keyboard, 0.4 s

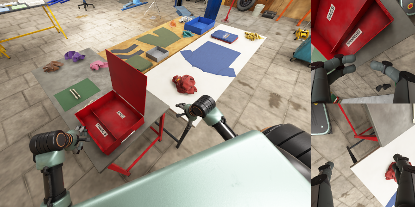R 167 603 342, -12 94 33, -32 -35 88, 126, tips 0 -75 146, 12 74 147, -12 74 147. L -382 605 204, -12 93 36, -2 36 -93, 27, tips 0 23 130, 12 -22 131, -12 -22 131. Base. Head -20 54. Camera 1648, 0 81 59, 100 0 0

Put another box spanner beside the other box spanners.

R> d2 f1 w3 L> d2 w3 B 49 -81 11.8
